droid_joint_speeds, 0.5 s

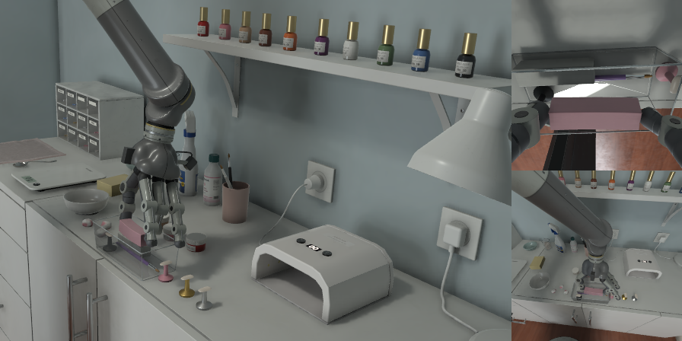R joints 41 56 -41 102 21 59 25, 182 -475 85, -17 17 -97, -76 -65 1, 90, tips 0 -59 176, 30 115 164, 0 54 178, -30 116 164. Torso joints 849. Camera -898 -767 543, 96 5 -29, 8 -100 6

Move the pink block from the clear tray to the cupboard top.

[-0.01, -0.08, -0.03, -0.04, -0.12, 0.12, -0.06, 0.51, 0.000, 0.000, 0.000, 0.000, 0.000, 0.000, 0.000, 0.000, 0.000, 0.000, 0.000, 0.000, 0.000]
